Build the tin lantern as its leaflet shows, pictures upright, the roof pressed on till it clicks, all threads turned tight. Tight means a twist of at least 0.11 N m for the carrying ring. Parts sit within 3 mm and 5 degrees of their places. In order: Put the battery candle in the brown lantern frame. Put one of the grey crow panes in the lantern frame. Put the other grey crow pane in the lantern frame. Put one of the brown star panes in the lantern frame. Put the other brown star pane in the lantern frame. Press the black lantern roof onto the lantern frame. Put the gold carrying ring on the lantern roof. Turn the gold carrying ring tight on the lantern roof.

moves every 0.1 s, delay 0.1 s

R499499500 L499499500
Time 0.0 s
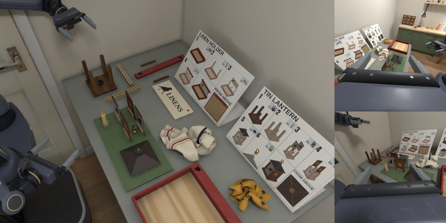C550 R410695374538518591592505461110e355616340 L413661491573523435434499425110e308622489

B501497500
B504489500
B509477501
R501501497 B513466502
L502500496 B517456502
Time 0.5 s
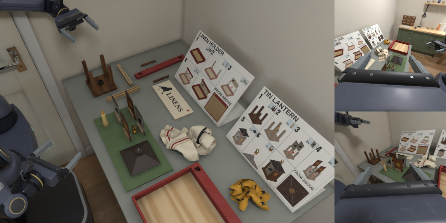C550 R415694370537518591592504461110e358616337 L417661487573523435434499425110e312622485

B519449501
B522443502
B522440502
B523438502
B523439502
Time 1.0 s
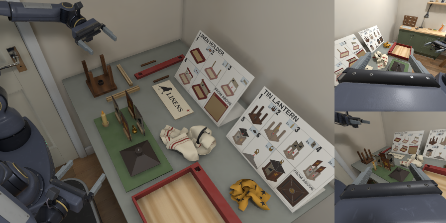C550 R441695347537518591592505462110e386616313 L443661464573523436434499425110e338622461

B522442502
B520447502
B517455502
B514463502
B510473501
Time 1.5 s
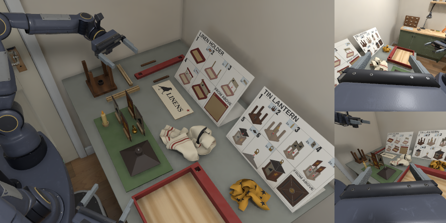C550 R463695329536518592593505463110e407616295 L464661446574524437435499424110e359622442

B506485500
hold
hold
hold
hold
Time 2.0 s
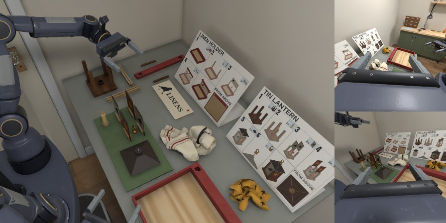C550 R465695327536518592593505463110e411616292 L466661444574523437435499424110e362622440

hold
hold
hold
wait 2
L498501499502501499500
L498503498505502498500
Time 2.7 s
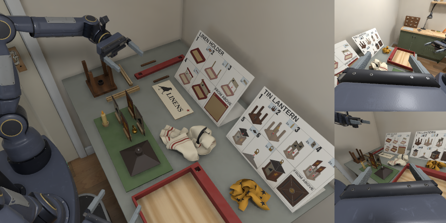C550 R466695326536518592593505463110e411616292 L467661444574524436435499424110e362622440

L497504496507503497500
L496506495509504496500
L495508495512505495500
L495509494514506494500
L495511494516508493500
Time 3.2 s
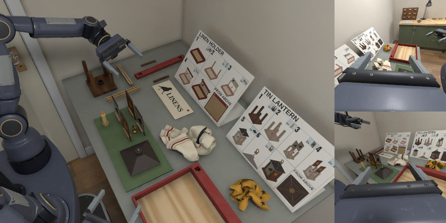C550 R466695327536518592593505463110e411616292 L465665442570530436430519432110e361622439

L493513493518510492500
L492514493520511491500
L491515492522512490500
L490517492524514489500
L489518493524516488500e501498496
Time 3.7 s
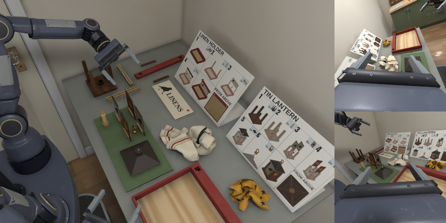C550 R466695326536518592593505463110e411616292 L462673438563543435425553462110e361621439

L489518493525519488500e502498495
L488519493527521487500e501499496
L486520494527523486500e499499497
L485520495527524485500e499498497
L485520495528527485500
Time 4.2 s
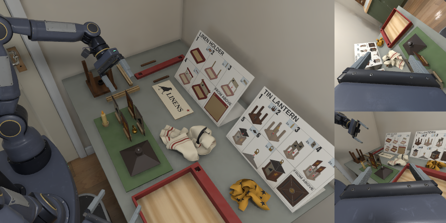C550 R466695327536518592593505463110e411616292 L455684435551559438439576522110e361621437

L484520496527529485500
L483520498527531485500
L483519499526532485500
L483519500526534486500e500498495
L482518501525536486500e501498495
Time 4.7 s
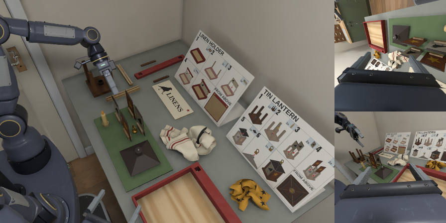C550 R466695327536518592593505463110e411616292 L447695434536576446490561579110e360620436

L483516502523537487500e500498496
L483516504523539487500e499499497
L483515505521538488500e499499497
L483514505520539489500e498499497
L484513506519540490500e499499498
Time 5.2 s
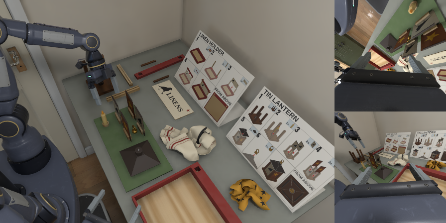C550 R466695326536518592593505463110e411616292 L439703436523588457552526581110e360619434

L486511506517539492500e499499498
L486510507516539493500e499499498
L487509508515539493500e498499497
L488508508513537494500e498499497
L488507509513536496500e499499498
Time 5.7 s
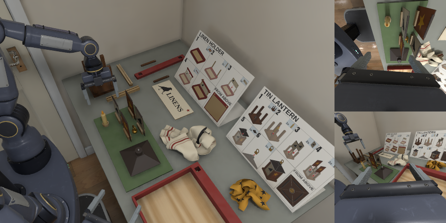C550 R466695326536518592593505463110e411616292 L432709440511596473596497528110e359619433

L489505509512534497500e499499498
L491504508510532498500
L492504507509530498500
L492503507508528499500
L493502507508526499500
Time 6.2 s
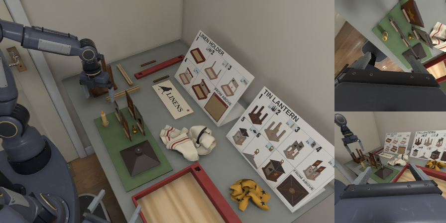C550 R466695326536518592593505463110e411616292 L428712444504599488594492467110e358619432

L494502506507523500500
L495501505505520500500
L496501505504517501500e502499497
L496501504504514501500e502499496
L497500503503511501500
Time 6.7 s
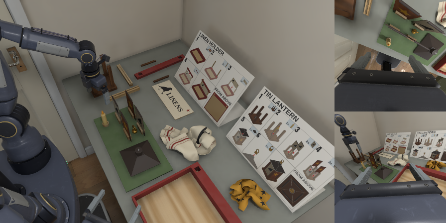C550 R466695326536518592593505463110e411616292 L425713447500600498573498432110e358618432

L498500503502508500500
L498500502502505500500
hold
L499499499500501500500
hold
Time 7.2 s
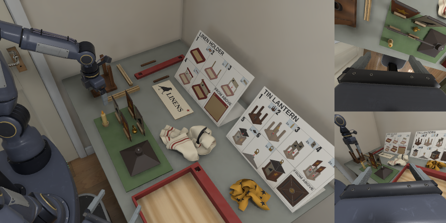C550 R466695326536518592593505463110e411616292 L425713448500600500567500426110e357618431

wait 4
L498499500
hold
hold
L499501499500500500460
L499506499500500500460
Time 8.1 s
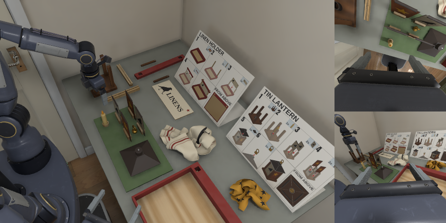C550 R466695326536518592593505463110e411616292 L425713448500600500567500426110e357618431

L499513500500500500460
L499523501
L499531500500500500460
L498533500500500500460
L498529500500500499469
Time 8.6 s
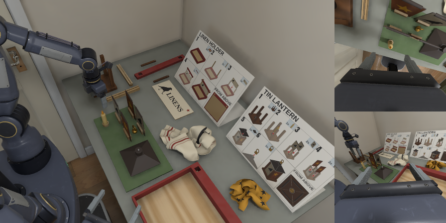C550 R466695326536518592593505463110e411616292 L425722448499600500567500426076e362619433

L498522500
L499514500
L499507500
hold
hold
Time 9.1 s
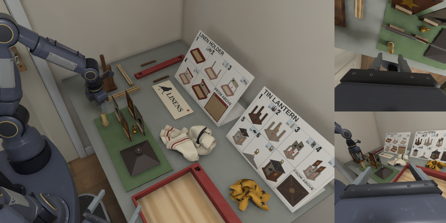C550 R466695326536518592593505463110e411616292 L424733448500600500567500426045e368621435

hold
hold
L500508499
L501517499
L500525500
L500527500501500500460
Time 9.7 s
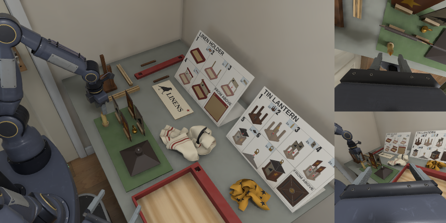C550 R466695326536518592593505463110e411616292 L425736448500600500567500426045e371622436

L499524499501500500460
L499517499500500500460
L499509500500499500460
hold
L499501500500500499500
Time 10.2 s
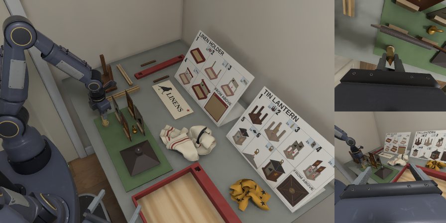C550 R466695326536518592593505463110e411616292 L425747448499600500567501426021e379625438

hold
hold
hold
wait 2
L500493500
L499484502e490493494
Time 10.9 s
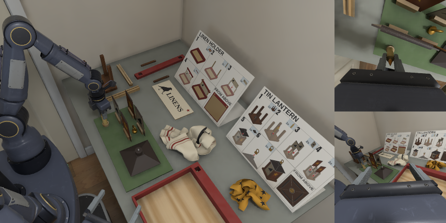C550 R466695326536518592593505463110e411617292 L425746448500600500567500426020e378625438

L497471510500497500500
L494462519500493500500
L492459527500491500500
L491458532500490500500
L491457533500489500500
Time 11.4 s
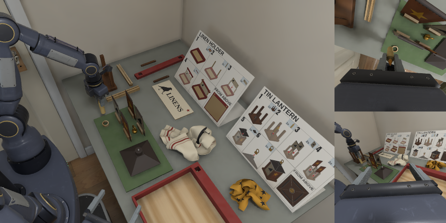C550 R466695326536518592593505463110e411616292 L422727459500600500576500435020e365620436

L491458533500489500500
L490461535500488500500
L490463539500487500500
L489469542500486501500
L488474546500484501500
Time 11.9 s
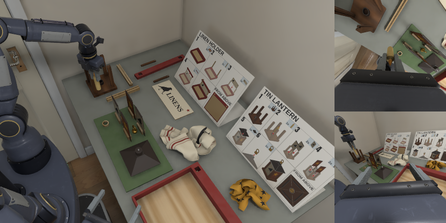C550 R466695326536518592593505463110e411616292 L418708476501600500587499451020e358620435

L487483548500483500500
L486489551501482500500
L486498552501482500500
L487504550500483500500
L489507543500485500500e520515519
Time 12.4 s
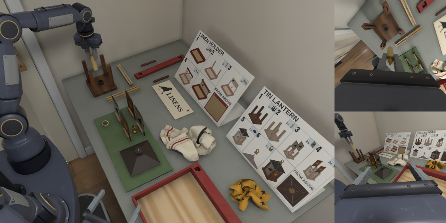C550 R466695327536518592593505463110e411616292 L411703505500600499599500484020e367625444

L490507535501487500500e517514516
L493506525501490500500
L494504516501494499500
L497501508
L498499503500499500500
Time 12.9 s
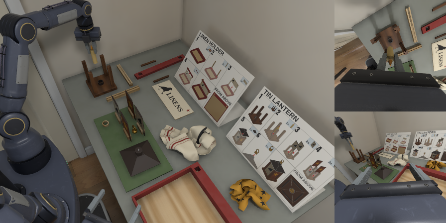C550 R466695327536518592593505463110e411616292 L408706518501600500600499500020e372630450

L500499499
hold
hold
hold
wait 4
L500506498
